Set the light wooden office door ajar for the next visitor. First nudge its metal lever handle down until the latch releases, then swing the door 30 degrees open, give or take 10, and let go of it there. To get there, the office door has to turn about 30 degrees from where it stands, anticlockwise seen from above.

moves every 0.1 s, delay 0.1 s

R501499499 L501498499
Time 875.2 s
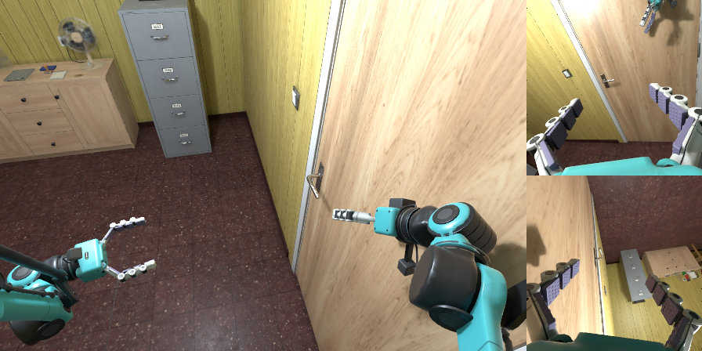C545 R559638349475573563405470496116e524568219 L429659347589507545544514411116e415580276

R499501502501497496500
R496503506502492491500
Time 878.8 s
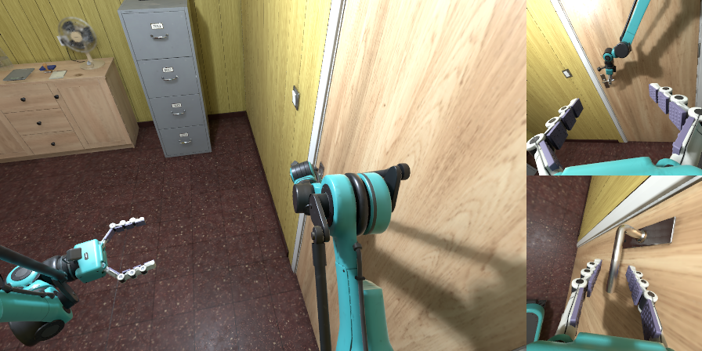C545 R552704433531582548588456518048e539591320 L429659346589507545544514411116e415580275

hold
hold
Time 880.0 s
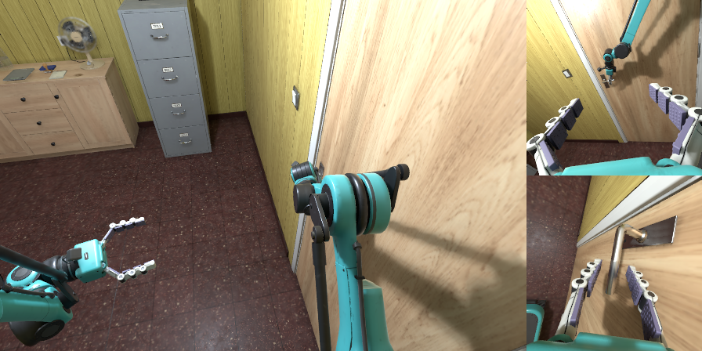C545 R553705433531582548588456518048e539592321 L429659346589507545544514411116e415580275

R501497498500499500460
R501498498500500500474
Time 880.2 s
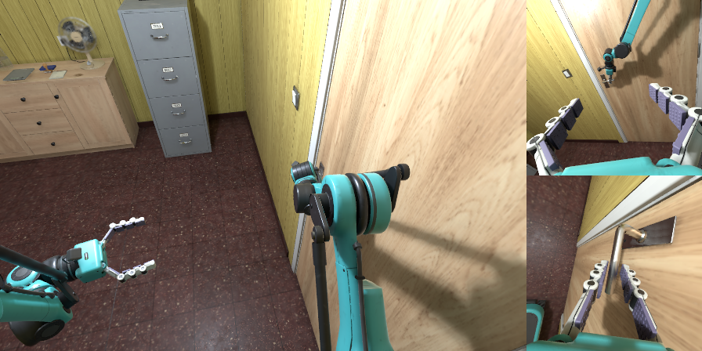C545 R552704433531582548588456519016e539591321 L429659346589507545544514411116e416580275

hold
R503497499501501500500
R503502499505503501500
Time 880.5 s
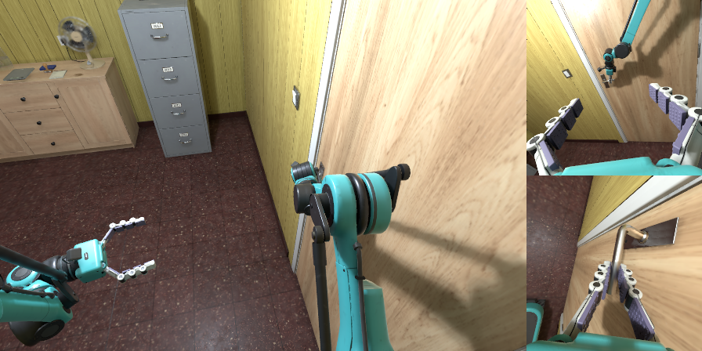C545 R553705432530582548588456520014e539591321 L429659346589507545544514411116e416580274

R503508500509505502500
R503516502514508504500 L501499499
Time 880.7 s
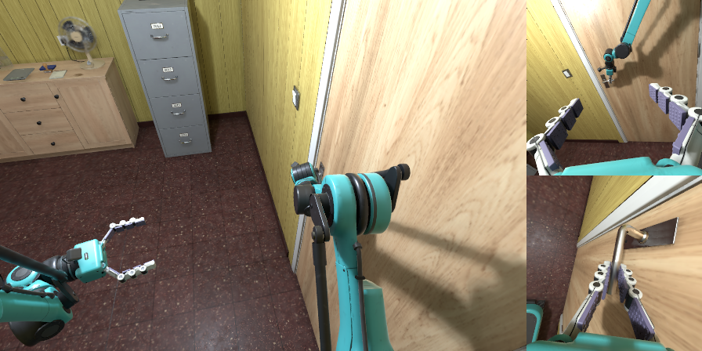C545 R553705433530581550588456519014e539591321 L429659346589507545544514411116e416580275

R502522504517511506500
R501525507518513508500
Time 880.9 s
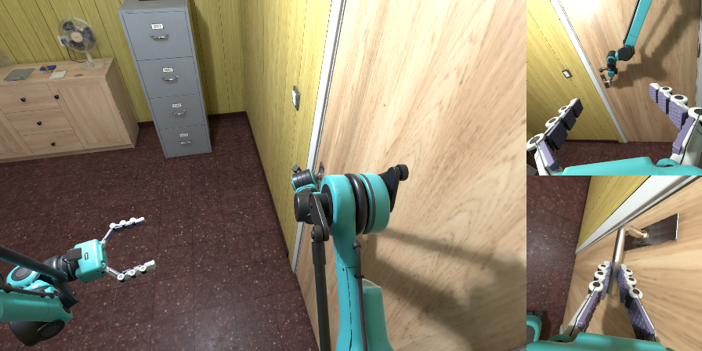C545 R553708433530577556589457513015e539592322 L429659347589507545544514411116e416580275

R501525510518512509500
R501520510515510508500
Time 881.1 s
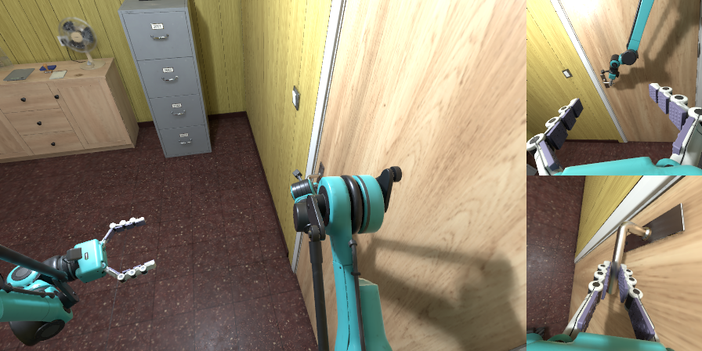C545 R552712435530572562591460503015e539596325 L429659347589507545544514411116e416580275

R500514509511508507500
R497508505507505505500
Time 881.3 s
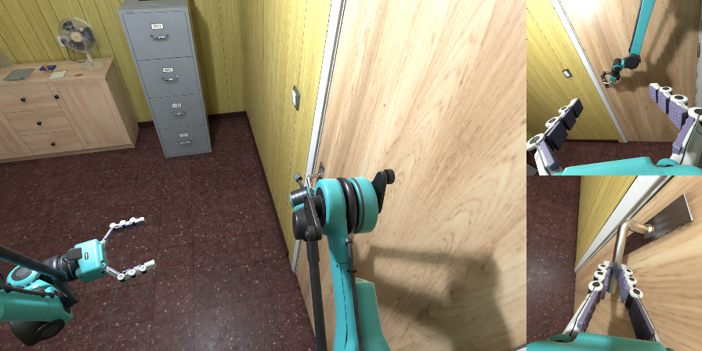C545 R552715436530568567593463496015e539600327 L429659347589507545544514411116e416580275

R492504500503503504500
R483501496501500503500
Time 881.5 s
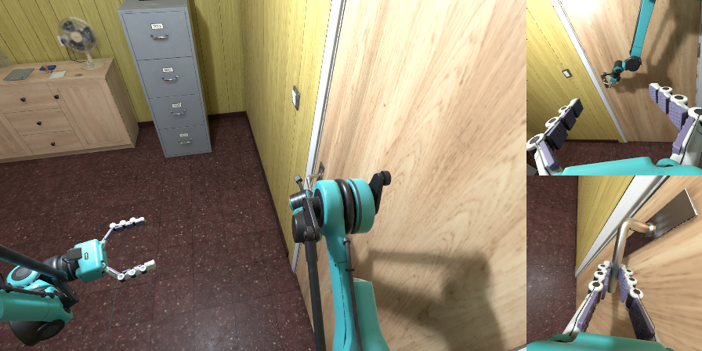C545 R552717437530566569593465493015e538602328 L429659347589507545544514411116e415580275

R473500491500498502500
R462499486499495501500
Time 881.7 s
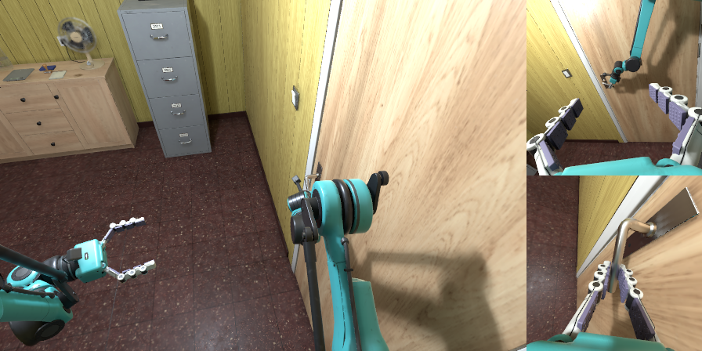C545 R549717436528566570594466494015e537602328 L429659347589507545544514411116e415580275

R455497481499493501500
R449495475497491500500
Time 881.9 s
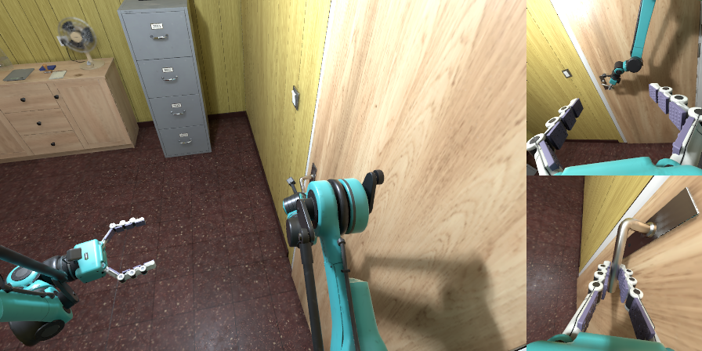C545 R543717434526566571594465498015e535601328 L429659347589507545544514411116e415580275

R446492471495490498500
R445489467493488497500
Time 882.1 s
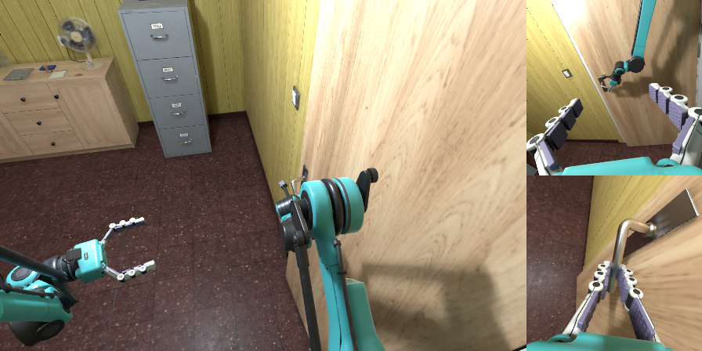C545 R534716430522567571593464505015e532600326 L429659346589507545544514411116e415580275

R447487464492487496500
R449485462491486495500
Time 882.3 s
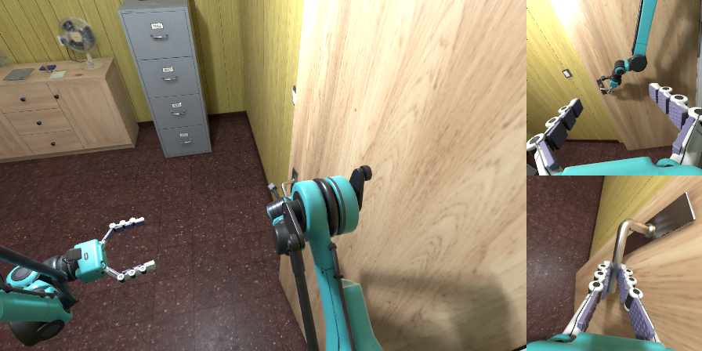C545 R525715425519570569591462514015e528596323 L429659346589507545544514411116e415580275

R451483461491486494500
R451482460491485494500
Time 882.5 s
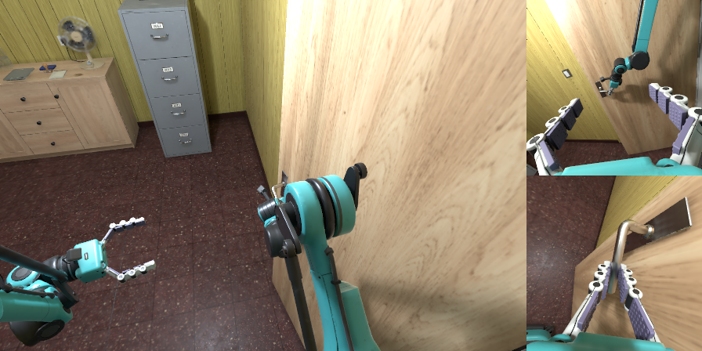C545 R517713419516573566588459524014e525592319 L429659346589507545544514411116e416580274

R452481459491485495500
R452481458492485496500
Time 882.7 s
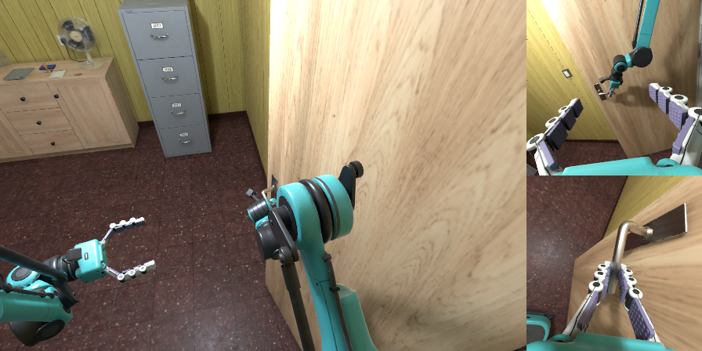C545 R508710412514576563583456534014e522588314 L429659346589507545544514411116e416580274

R454482457493485496500
R456485458495486498500
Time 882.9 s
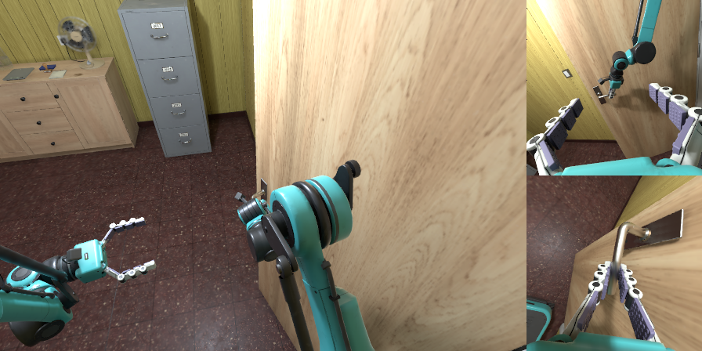C545 R500708406511579560578456544015e520585310 L429659346589507545544514411116e416580274

R460489460497488499500
R467492465499491500500
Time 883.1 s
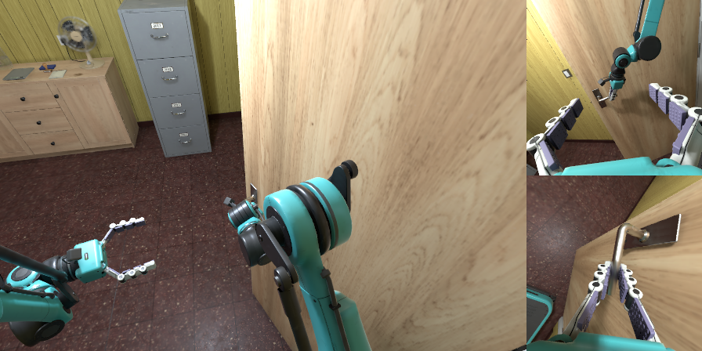C545 R493706399508581558572456553015e518582305 L430659346589507545544514411116e416580274

R474494470500494501500
R483495478500496501500
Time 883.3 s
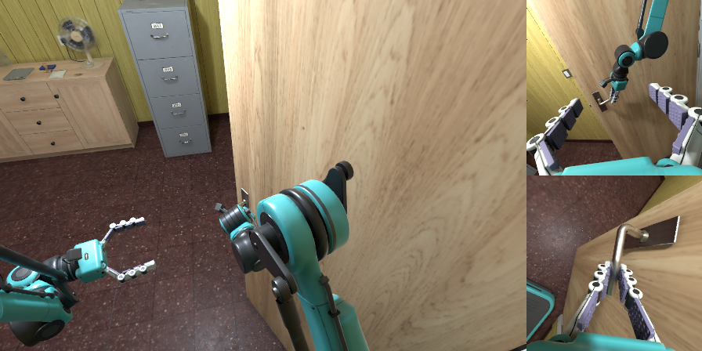C545 R487705394505582557569455557014e516580303 L430659346589507545544514411116e416580275

R489496484
R495496490500499501500
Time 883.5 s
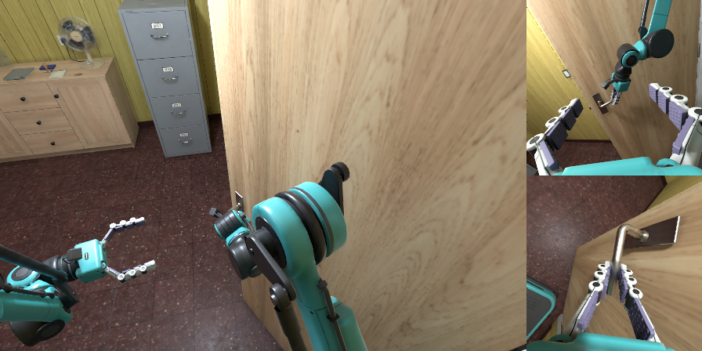C545 R483705390504582557567455559014e515579301 L430659346589507545544514411116e416580275

hold
hold
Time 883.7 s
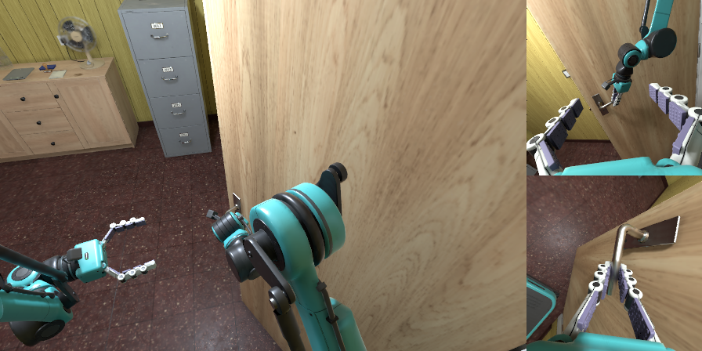C545 R482705389503582557566456560014e514579300 L430659346589507545544514411116e416580275

hold
R504496498501501501533
hold
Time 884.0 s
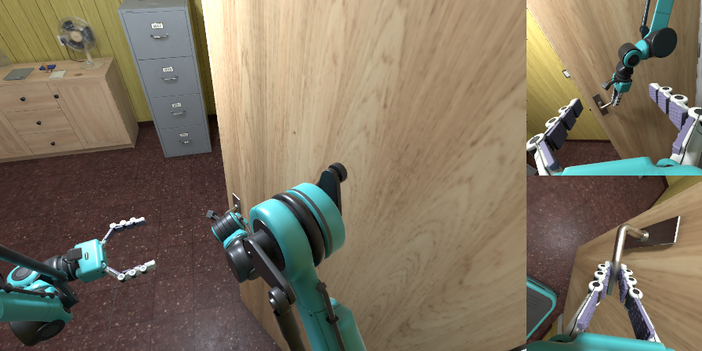C545 R482705389503582557566456560014e514579300 L430659346589507545544514411116e416580275

hold
hold
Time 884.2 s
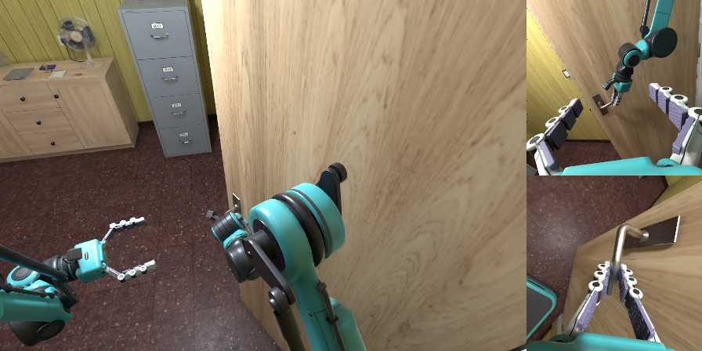C545 R482705388503582557567456560019e514579300 L430659346589507545544514411116e416580275

R501498501
hold
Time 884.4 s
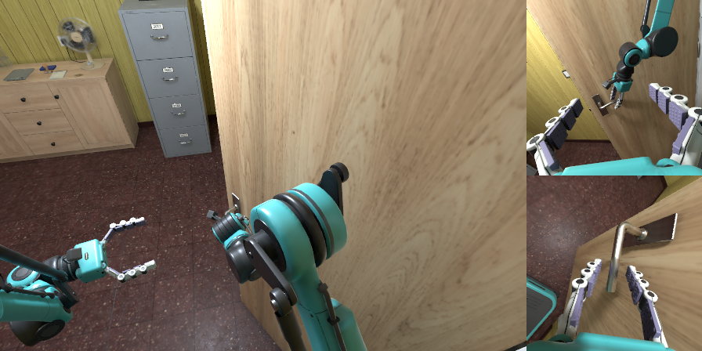C545 R482705389503582558567456559048e514579300 L429659347589507545544514411116e416580275

R501497500
R501492495499500500500
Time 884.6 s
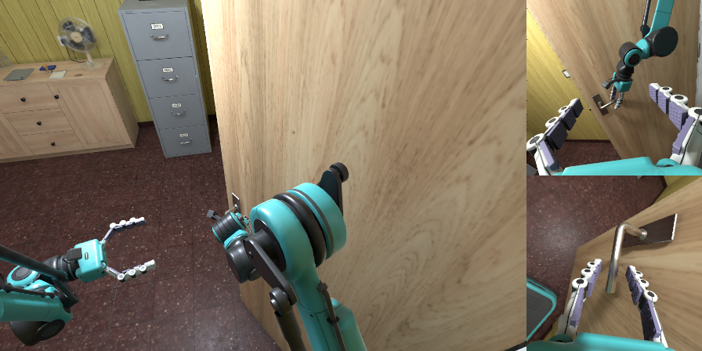C545 R482705389503582558567456559048e514579300 L429659347589507545544514411116e416580275

R501484490
R500474481
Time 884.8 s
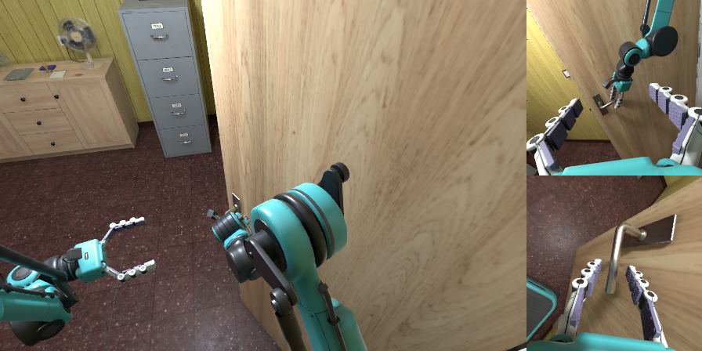C545 R482704389503582558567456559048e514578299 L429659347589507545544514411116e416580275

R500465473
R499459465
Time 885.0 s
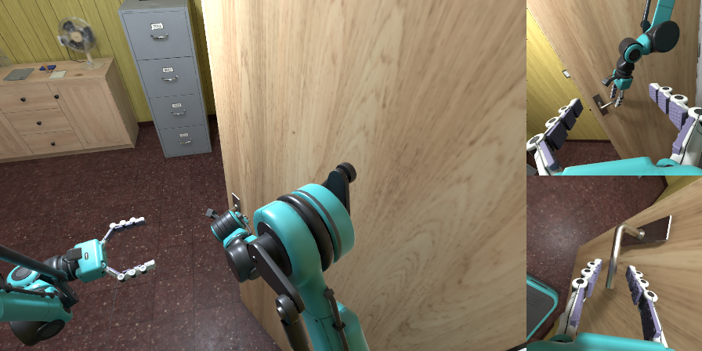C545 R482701386503582557567456560048e515576296 L429659347589507545544514411116e416580275

R498456460
R497457457
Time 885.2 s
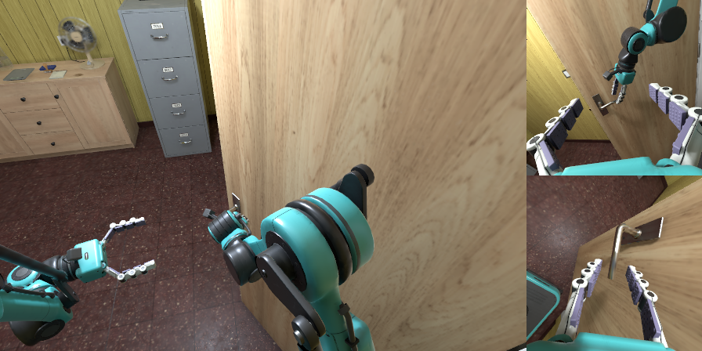C545 R481694381503582557567456560048e518571289 L429659347589507545544514411116e416580275

R497461457
R498469463
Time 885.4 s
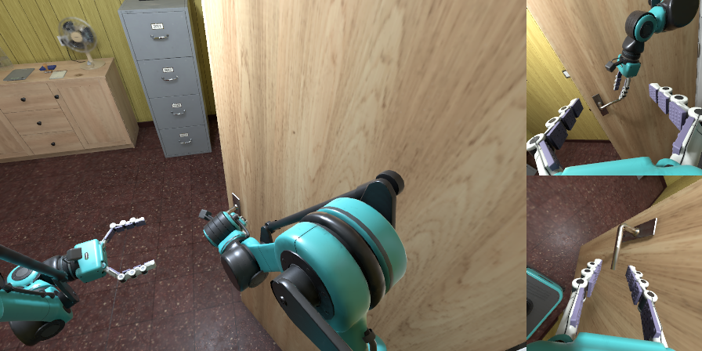C545 R481687374503582557567456560048e522566281 L429659347589507545544514411116e416580275

R499478471
R500487483
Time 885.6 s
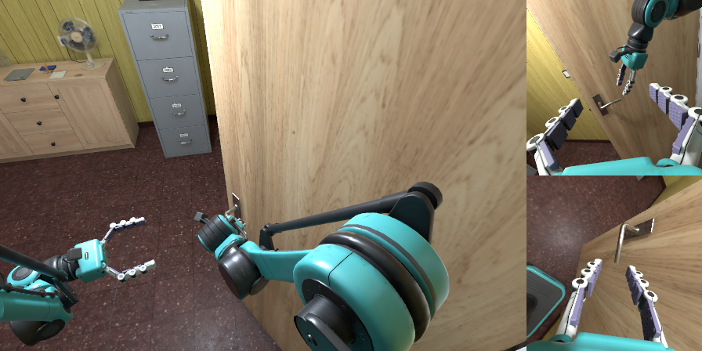C545 R480681368503582557567456560048e526563274 L429659347589507545544514411116e416580276

hold
hold
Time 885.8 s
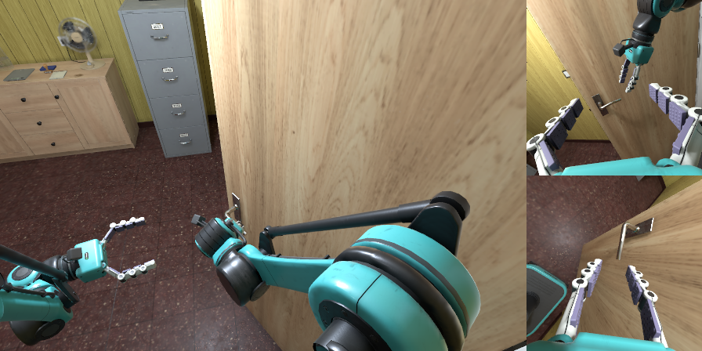C545 R480679364503582557567456560048e528562271 L429659347589507545544514411116e416580276

R501498499
hold
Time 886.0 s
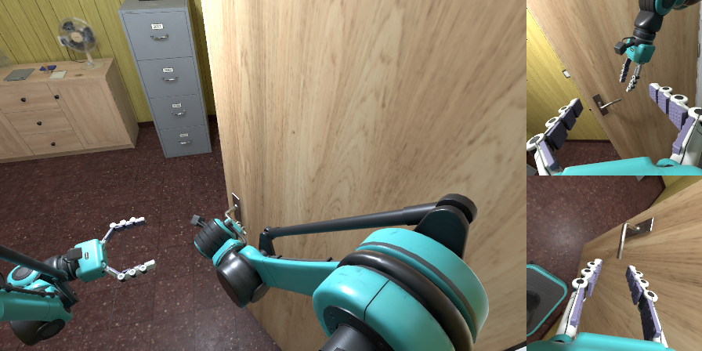C545 R480678364503582557567456560048e529562270 L429659347589507545544514411116e416580276

hold
hold
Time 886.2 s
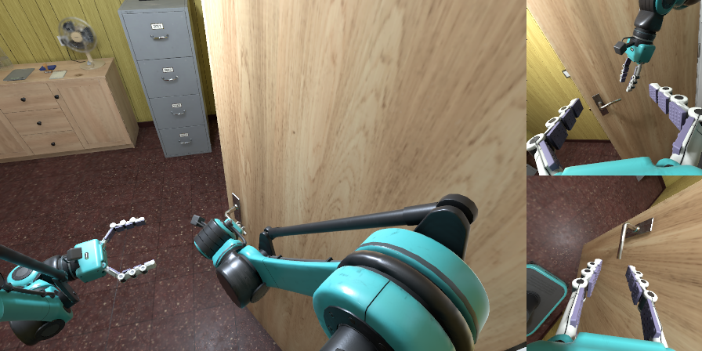C545 R480678364503582557567456560048e529562270 L429659347589507545544514411116e416580275

hold
hold
